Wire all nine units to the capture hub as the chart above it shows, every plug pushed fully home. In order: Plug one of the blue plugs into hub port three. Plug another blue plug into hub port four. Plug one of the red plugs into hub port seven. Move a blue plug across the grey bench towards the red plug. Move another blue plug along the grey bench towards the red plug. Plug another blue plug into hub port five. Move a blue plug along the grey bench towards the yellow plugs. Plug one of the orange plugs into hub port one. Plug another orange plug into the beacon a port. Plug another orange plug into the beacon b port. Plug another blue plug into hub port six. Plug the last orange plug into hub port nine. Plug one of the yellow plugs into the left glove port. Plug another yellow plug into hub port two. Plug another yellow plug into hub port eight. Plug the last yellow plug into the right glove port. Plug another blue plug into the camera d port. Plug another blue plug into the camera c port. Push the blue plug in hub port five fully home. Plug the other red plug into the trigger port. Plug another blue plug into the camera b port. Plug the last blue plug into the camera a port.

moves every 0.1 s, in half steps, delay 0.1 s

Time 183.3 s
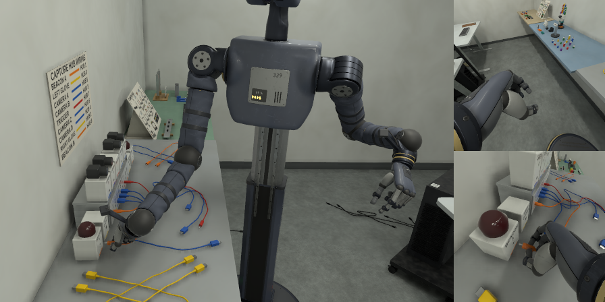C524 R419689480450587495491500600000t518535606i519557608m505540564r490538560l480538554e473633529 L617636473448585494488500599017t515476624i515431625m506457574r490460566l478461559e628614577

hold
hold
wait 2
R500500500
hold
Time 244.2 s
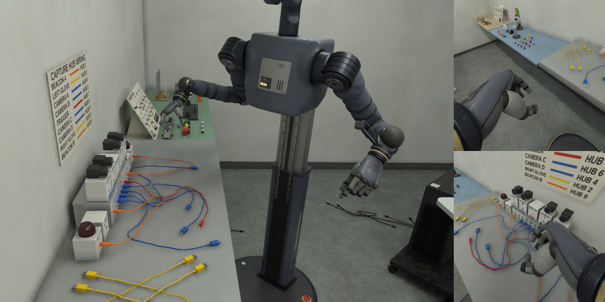C524 R449636601528585456415500447017t517524606i517569608m506543574r490540566l479539560e525614678 L597636490450585514527500596017t515476624i515431625m506457574r490460566l478461559e648614581

B541501565
B540501566
B538501564
B534501559
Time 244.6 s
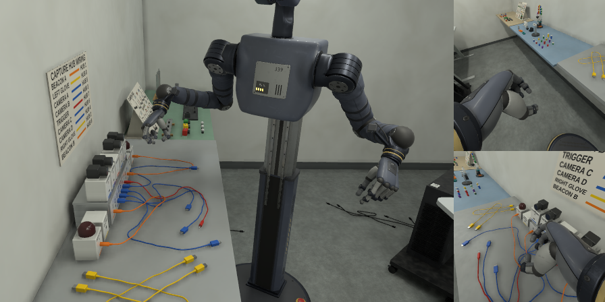C524 R441636561536585462428500431017t517524606i517569608m506543574r490540566l479539560e500614653 L609636483448585503506500600017t515476624i515431625m506457574r490460566l478461559e641614583

B529501550
B523500539
B516500526
B508499514
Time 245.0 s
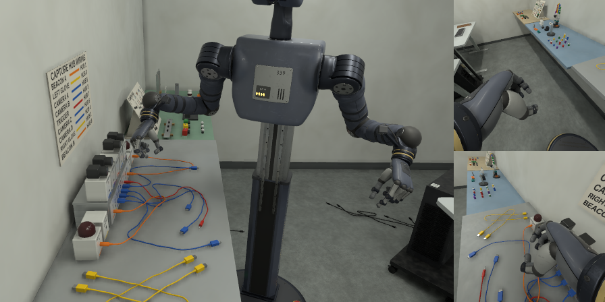C524 R441636534541585468439500421017t517524606i517569608m506543574r490540566l479539560e484614631 L619636481448585496492500600017t515476624i515431625m506457574r490460566l478461559e635614584

R501498507 L500498503 B502499504
B499499497
B499499491
B499499485
